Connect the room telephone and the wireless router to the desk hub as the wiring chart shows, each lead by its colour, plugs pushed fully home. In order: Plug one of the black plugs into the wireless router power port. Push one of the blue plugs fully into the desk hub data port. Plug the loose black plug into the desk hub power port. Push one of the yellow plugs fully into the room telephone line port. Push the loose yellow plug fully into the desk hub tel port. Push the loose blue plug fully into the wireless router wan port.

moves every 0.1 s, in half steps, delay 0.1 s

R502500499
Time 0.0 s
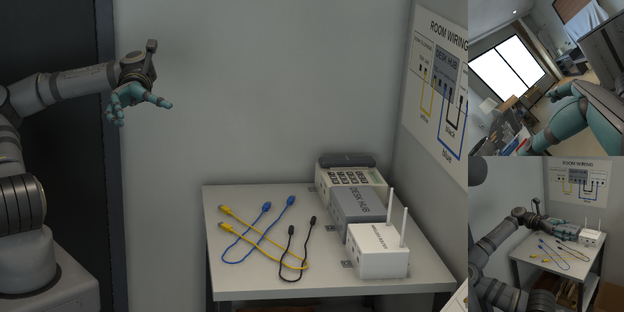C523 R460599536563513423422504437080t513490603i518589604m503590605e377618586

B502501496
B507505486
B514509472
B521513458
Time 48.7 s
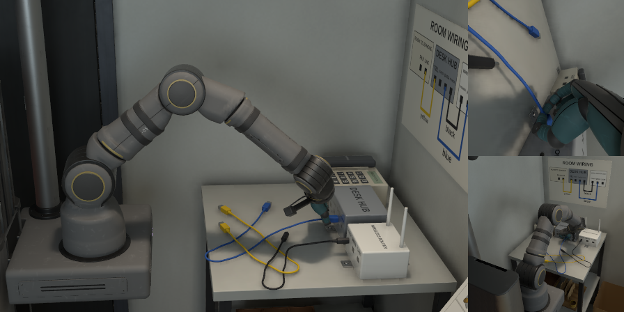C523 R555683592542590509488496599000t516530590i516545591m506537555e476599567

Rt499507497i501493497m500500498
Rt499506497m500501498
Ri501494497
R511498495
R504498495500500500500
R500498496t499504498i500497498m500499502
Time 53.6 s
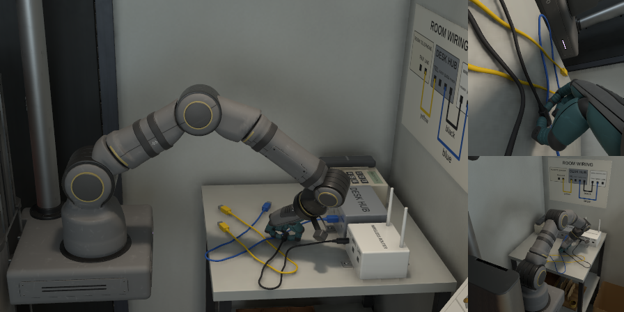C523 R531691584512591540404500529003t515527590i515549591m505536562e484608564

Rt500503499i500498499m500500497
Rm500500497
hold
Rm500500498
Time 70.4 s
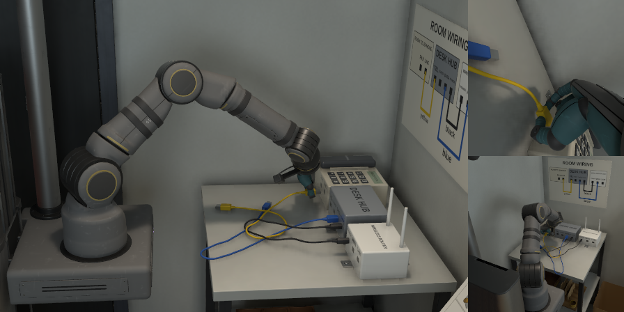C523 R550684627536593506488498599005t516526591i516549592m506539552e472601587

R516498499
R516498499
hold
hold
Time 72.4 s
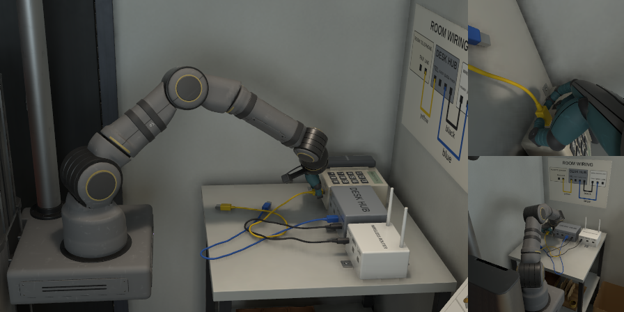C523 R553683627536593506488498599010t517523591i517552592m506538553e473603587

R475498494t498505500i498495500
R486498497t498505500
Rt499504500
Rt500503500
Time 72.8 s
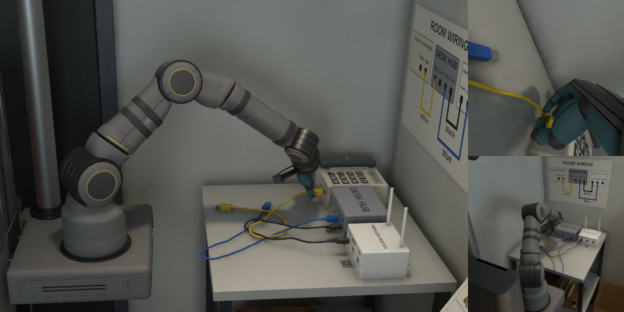C523 R549683627536593506488498599003t515527591i515548592m506536562e471600587

R502500499
R503500498t500504500
R506500498t500503498i501495498m500500499
R509498499t501509494i502489494m500500497
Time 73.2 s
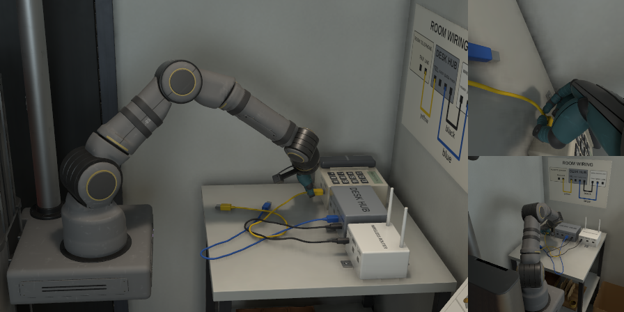C523 R549683627536593506488498599000t515529591i515548592m506537563e471600587

R512498500t502511493i503487493
R515498498t501510495i502489494m500500497
R518498498t500509496i501491495m500500497
R519498497t500507497i502492496
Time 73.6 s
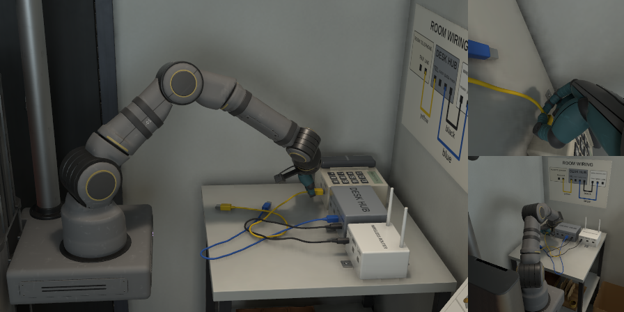C523 R550683627535593506488498599000t516531589i516545591m506537559e472602587

R521498496t499506498i501494497m500500497
R519498497t499504498i501495497
Rt499503499i501496498m500500497
R517498496t499502500i501497499
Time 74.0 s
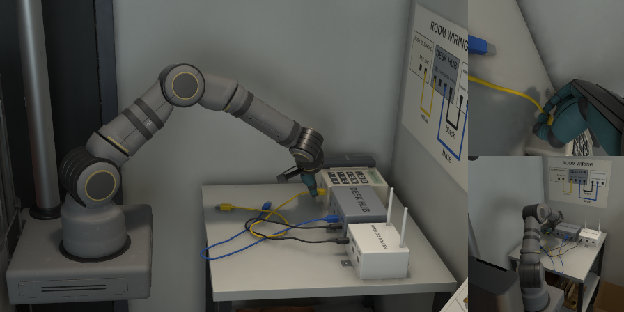C523 R551683627535593506487498599000t516531589i516545591m506537556e473603587

Rm500501499
Rt498504499i500496498
Rt498503499
Ri500497499
R510498496
R504498495500500500500m500500501
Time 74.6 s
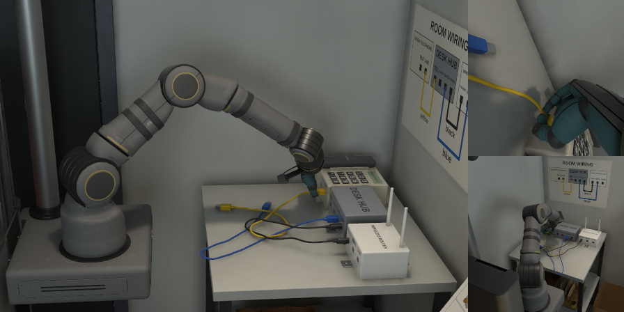C523 R551684627535593506487498599000t516530590i516545591m506538555e473603587

R500498496t499501500i500500499m500499502
R498498497500502500500t498498500i499504500m500499505
Rt499496501i499507500m499499506
Ri499507500m499500505
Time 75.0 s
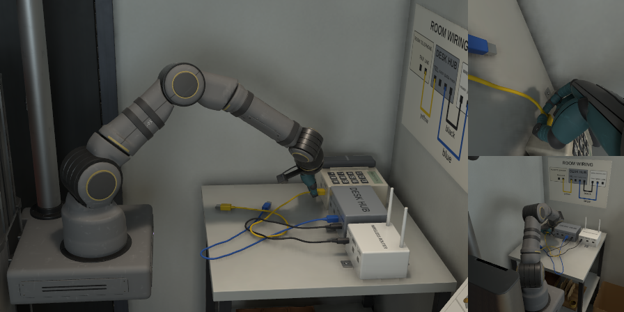C523 R551683627536593506488498599001t515529590i515549591m506536559e473602587

Rt499497500m500500503
hold
Ri499500500m500500501
Ri500499500
hold
R497496499t500497500i500503500
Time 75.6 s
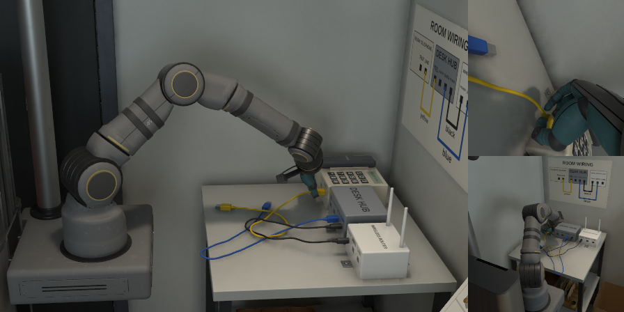C523 R551683627536593506488498599006t514526590i515553591m505536562e473602587

R488480496t499494500i499506500
R475466494500496500500i499506500
R466464491502476499500
R463476490502454499500
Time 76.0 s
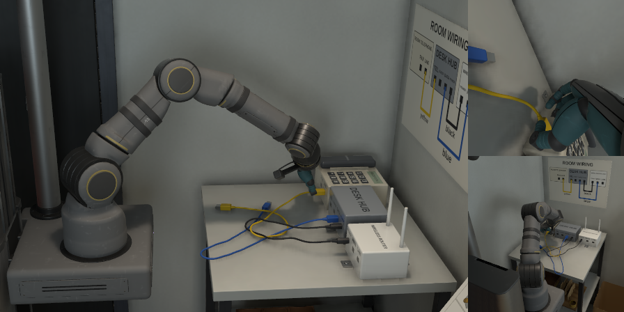C523 R549680626536593506487498599014t514521590i514558592m505536562e471600587

R466490488502438499500
R469496489500432500500
R469498489500432500500
R469500489500432500500
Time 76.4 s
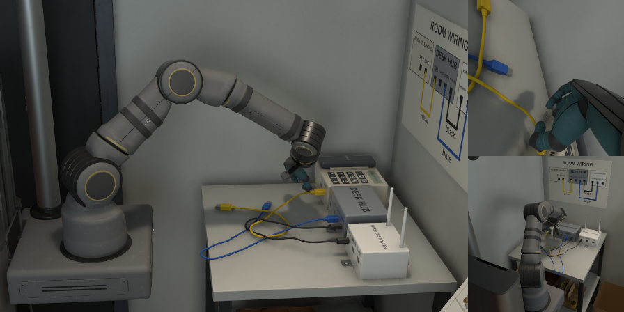C523 R542678625532593519452498588015t514520590i514559592m505536562e472600584

R466500488500432500500
R464500488502432499500
R456500487503432501500
R454500487503432501500
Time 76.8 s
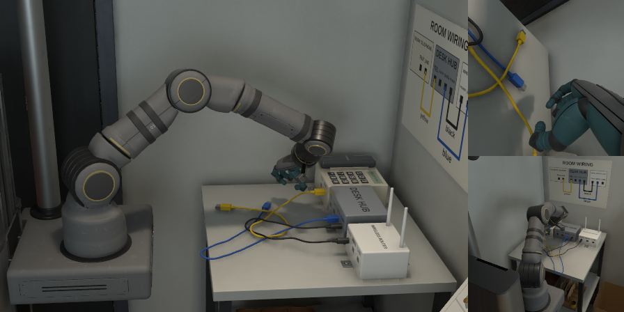C523 R536678624522592531420498561015t514520590i514559592m505536562e476604584

R449500487500432500500
R446500487500432500500
R445498488500432500500
R446498487500432500500
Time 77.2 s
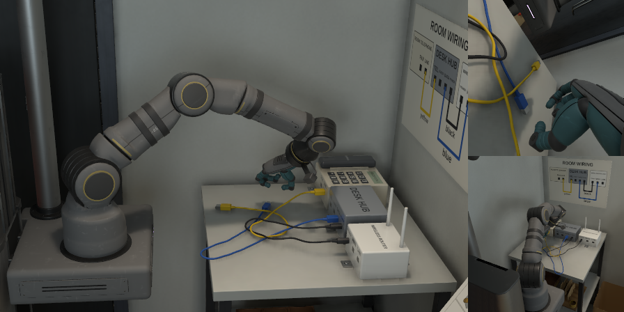C523 R525678622505592538402498518015t514520590i514559592m505536562e477607586

R450500489500432500500
R453500490502434499500
R456502490502434499500
R456502490502432499500
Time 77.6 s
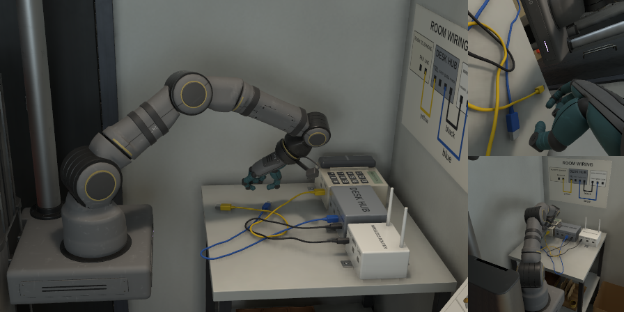C523 R516678620490592538403499477015t514520590i514559592m505536562e476606589

R457502492500432500500
R459504491500432500500
R460504492499432498500e470490531
R461504491499432498500e463488538
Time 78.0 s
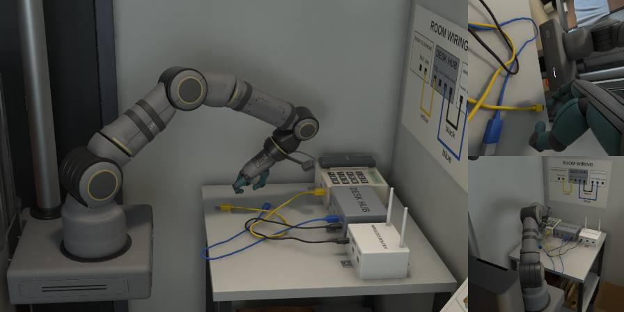C523 R509679618477592532418499443015t514520590i514559592m505536562e473606592

R462504493499434498500e450492548
R467504493500438500500e443496555
R473504496502450499500e447500550
R482502497502464499500e456502540
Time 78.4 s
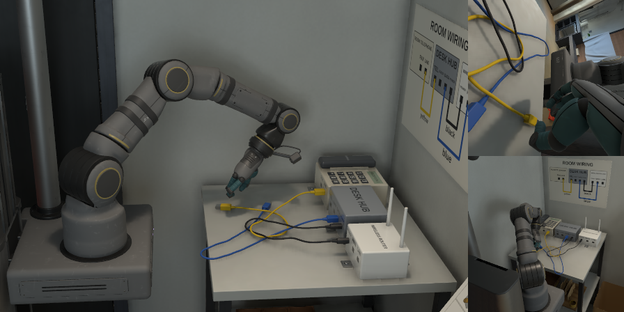C523 R502679617467592521446500416015t514520590i514559592m505536562e465604600

R491502496500480500500
hold
hold
hold
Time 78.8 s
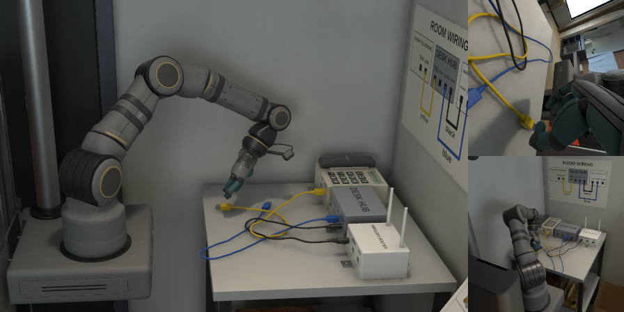C523 R500680617465592517457500410015t514520590i514559592m505536562e460604605

R492512503500506500500e494504509
R486526504500512500500e489510516
R480542506500516500500e491516520
R482550505500516500500
R488544503500512500500
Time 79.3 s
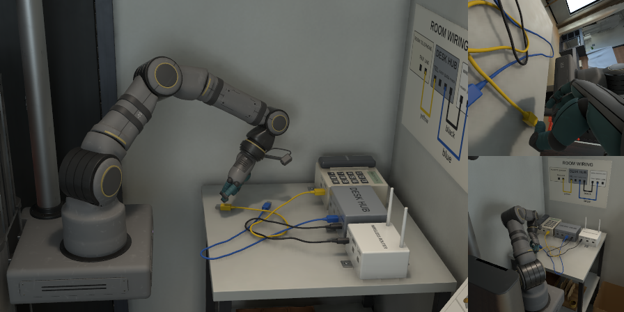C523 R498684618466592519452500412015t514520590i514559592m505536562e459606607

R493534500t501502500i501497500
R497518499t501504500i501495500
R499510498
Rt500503500i500495500
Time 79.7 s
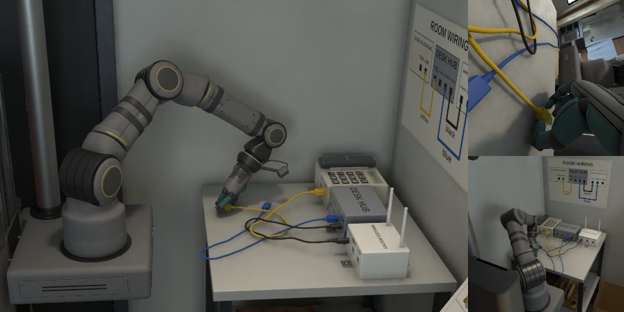C523 R496691618466592520448500415013t514521590i515557592m505536562e459608608

Rt500502500i500495500
Rt500502500i500495500
Rt500502500i500495500
R502500499t500502499i500497498
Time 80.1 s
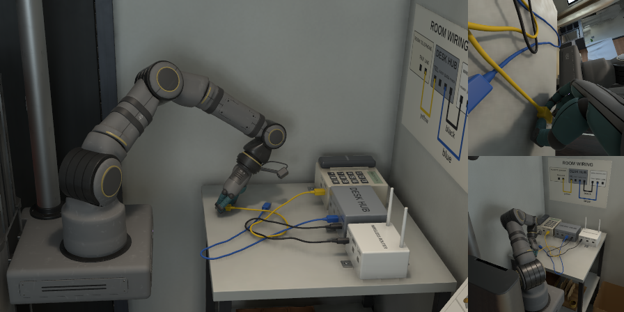C523 R496691618467592520448500415007t514525590i515552592m505536562e459609608

Rt501509496i502491495m500500498
Rt502515493i503486491m500500497
Rt501511495i502489494
Rt500508497i501491496m500500497
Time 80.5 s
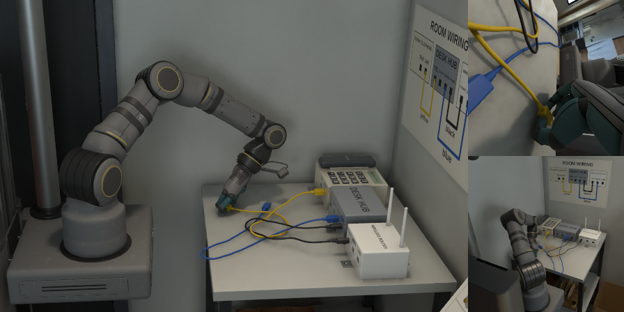C523 R496691618467592520448500415004t515526589i515550591m505536561e459609608

Rt500507498i501492497
Rm500500497
Rt501507497
hold
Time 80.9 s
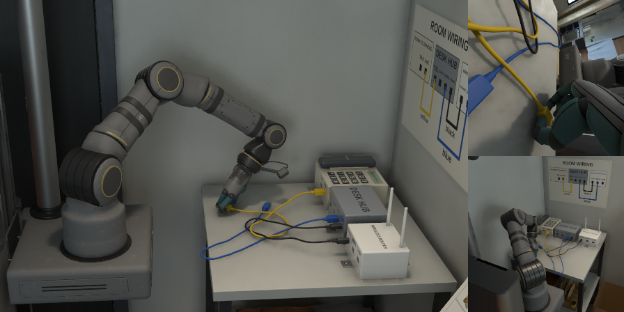C523 R496691618467592520448500415004t515526590i515550592m505536558e459609608

R502498499i502492496m500500498
R503480498
R510462496500506500500
R516454495500524500500m500501498
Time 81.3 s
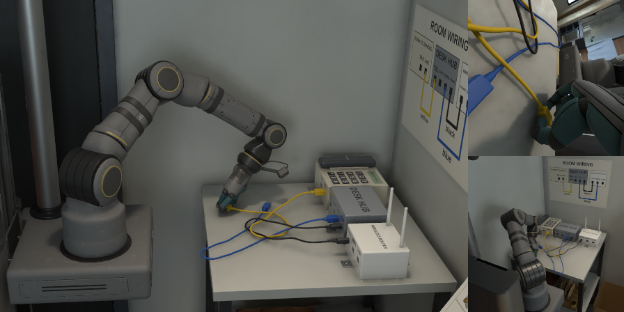C523 R496689618467592520448500415004t515527590i516550592m505537555e459608608

R520460494501544502500
R522468493503558501500
R523474492503564501500
R526480493501566502500
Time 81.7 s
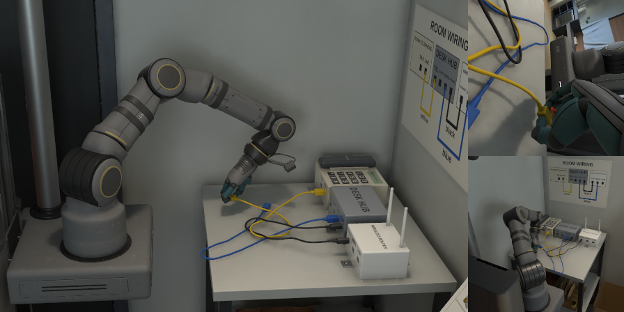C523 R499683618472592527431500428004t515527590i516550592m505537553e461606605

R526484493501564502500
R529486493501564502500
R531488492502564499500
R536490494500564500500
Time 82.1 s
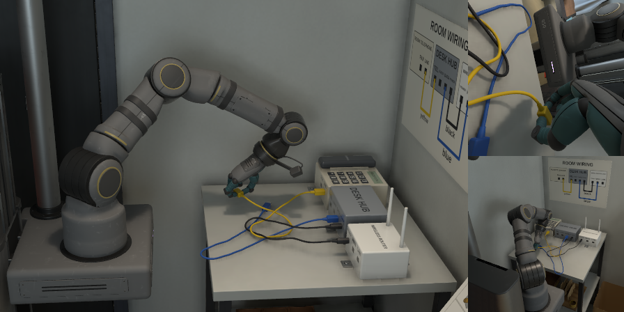C523 R505680617486592537406500465004t515527590i516550592m505537553e465604600

R539492494500564500500
R543492494501564502500
R547494492503564501500
R551496491503564501500
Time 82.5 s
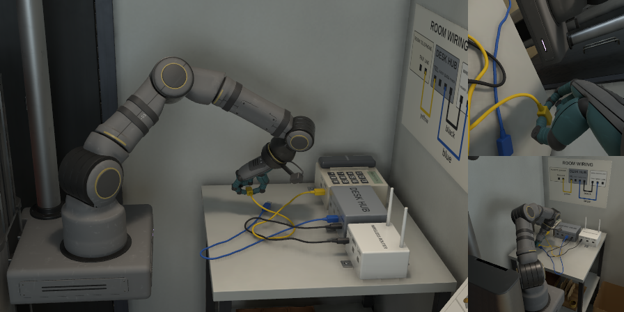C523 R513678617501592540400500504004t515527590i516550592m505537553e467603596

R555498493502564499500
R555498493500564500500
R555500493500564500500e504500495
R551500494503564501500
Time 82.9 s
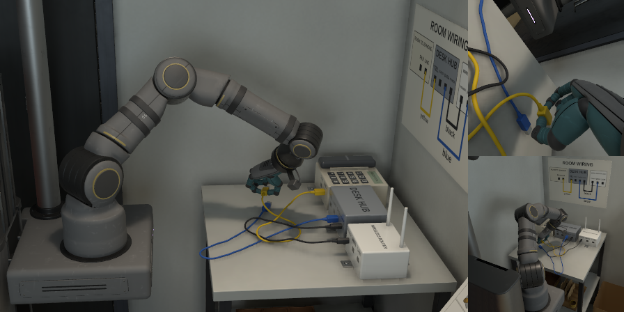C523 R523678616517591537409500542004t515527590i516550592m505537553e469603594

R547500496502562499500
R543498497502564499500
R538498497500564500500
R534498497500564500500
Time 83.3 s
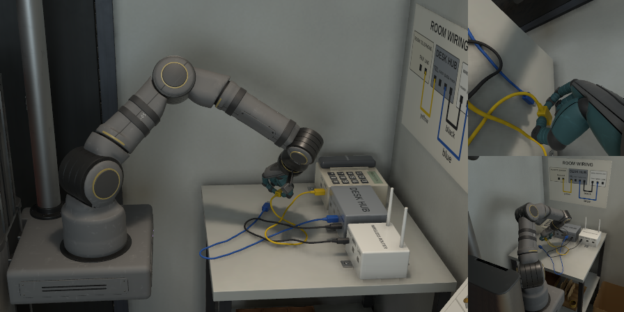C523 R532678615530591528432499574004t515527590i516550592m505537553e467601593

R529498498500564500500
R531498500502562499500
R532500499502562499500
R539506499502554499500
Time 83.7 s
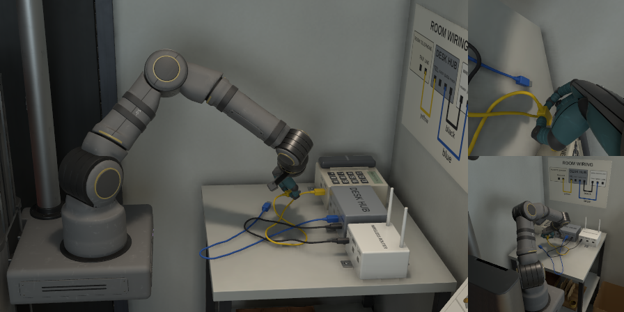C523 R537678614538591515466499594004t515527590i516550592m505537553e463597593

R540510500500544500500i501491495
R535512499500526500500i501492495
R526510500
hold
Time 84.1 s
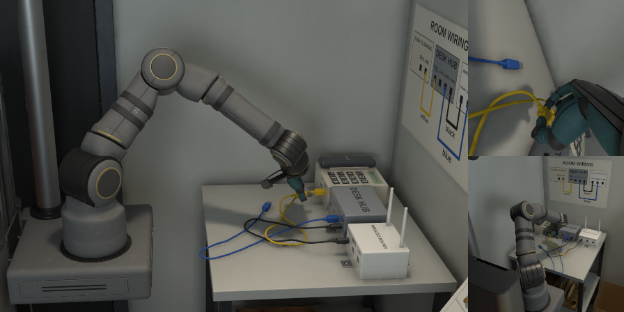C523 R544680614540591506490498599004t515527590i516550592m505537553e463599595

hold
hold
hold
R511504491503504501500
R523510481504506500500
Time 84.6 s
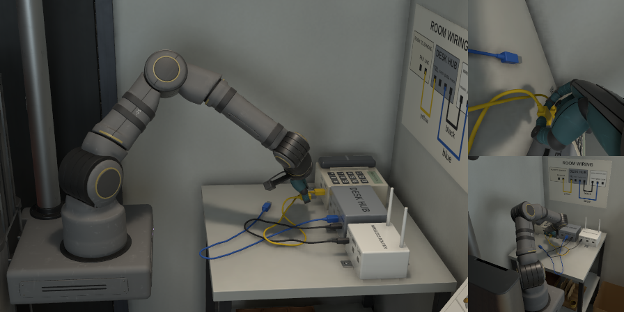C523 R545681614541591506490498599004t515527590i516550592m505537553e464599595

R531516473504508500500e527524502
R533516474504508500500
R527512483
R521504492
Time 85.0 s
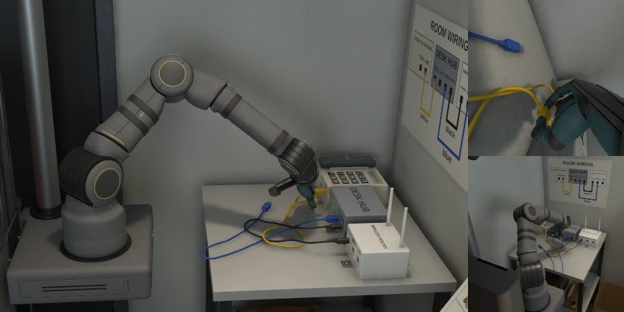C523 R550683611541591506494496600004t515527590i516550592m505537553e468602595

R515500498
R512498500
R514500500
R514498500
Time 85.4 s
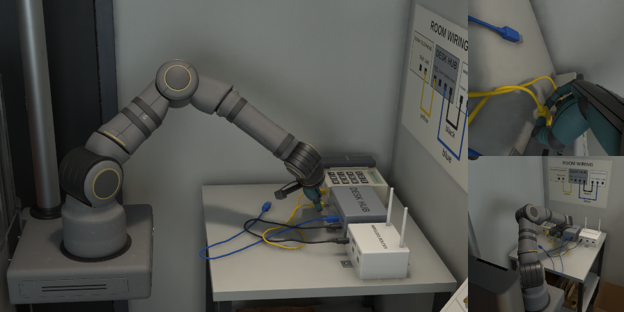C523 R553684610541591506495495600004t515527590i516550592m505537553e470604595

R512498500
hold
Ri500491495
Rt501510496i501490494
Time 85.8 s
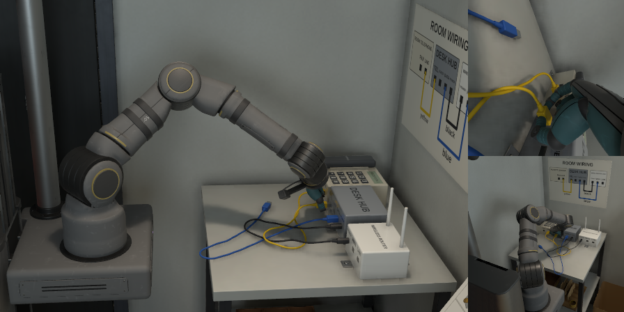C523 R555683610541591506495495600005t516526590i516550591m505537553e471606594

Rt501512495i502488493
Rt501514494i503487492
Rt501511495i502489493m500500499
Rt501513494i503487492
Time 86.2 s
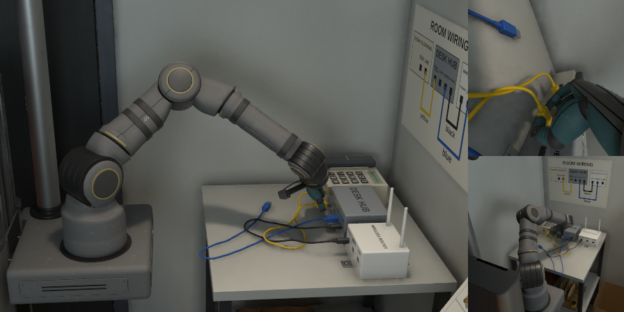C523 R555683610541591506495495600005t516526590i515550592m505537553e471606594

R506500498t501515492i503485490
R512500500t500510495i501489493
R515500498t500511495i502488493
R513500499t500513494i502487492
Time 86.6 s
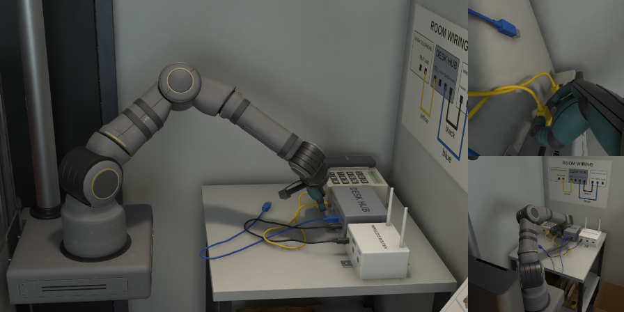C523 R556683610541591506495495600004t517526590i517549591m505537552e472606594

Rt500506497i498493496
R506500501t501500500i497500500
Rt500499500i499501500
R503500498t500498500i500502500
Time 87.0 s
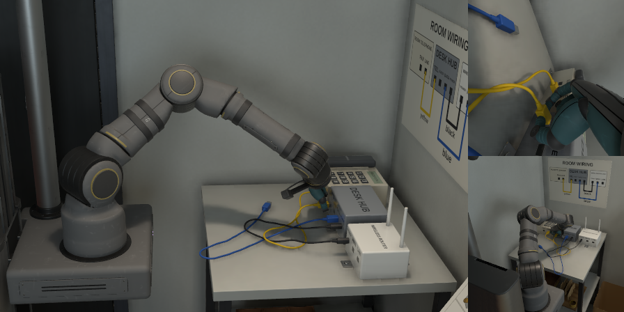C523 R556684610541591506495495600005t517526590i516549591m505537552e472607594

R493500497t499498500i499503500
R483498496
R473498496
R469496496t498501500i499500500m500499505
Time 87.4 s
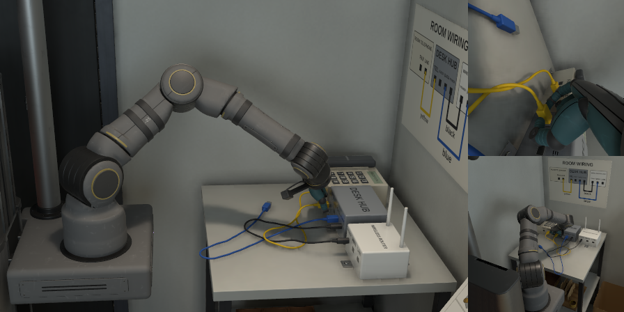C523 R556684610541591506495495600009t516524590i516553592m505537552e472606594

R472498497t499505500i500495500m500499510
R482498497t499505500
Ri500495500
Rt500503500
